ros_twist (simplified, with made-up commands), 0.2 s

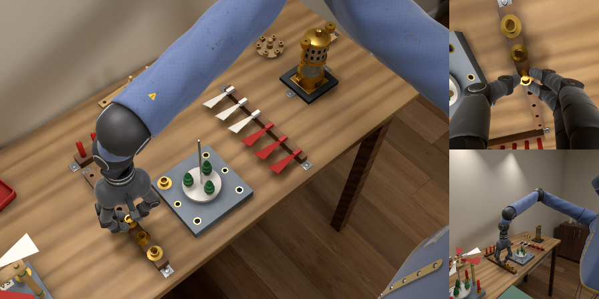R 687 238 903, 1 3 -100, 48 87 4, 13, tips 0 -17 176, 15 18 178, -15 18 178. Base. Camera 192 506 1972, 35 -42 -84, -76 -64 0

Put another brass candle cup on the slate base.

twist: {linear: {x: 0.003, y: -0.012, z: 0.106}, angular: {x: 0.00, y: 0.00, z: 0.00}}
gripper: {position: 0.000}
thumb: {thumb_x: 0.000, thumb_y: 0.000, thumb_z: 0.000}
index: {index_x: 0.000, index_y: 0.000, index_z: 0.000}
middle: {middle_x: 0.000, middle_y: 0.000, middle_z: 0.000}
cmd_vel: {linear: {x: 0.000, y: 0.000}, angular: {z: 0.00}}
